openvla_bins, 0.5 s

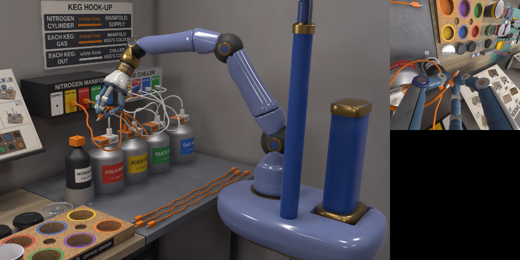R -311 -60 1585, -44 89 -14, -79 -46 -40, 6, tips 0 -17 146, 3 3 141, -10 8 145. Base. Camera 702, 2 -97 -26

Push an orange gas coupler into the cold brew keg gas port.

113 109 160 207 82 127 0 128 128 128 129 129 128 128 128 128 128 128 128
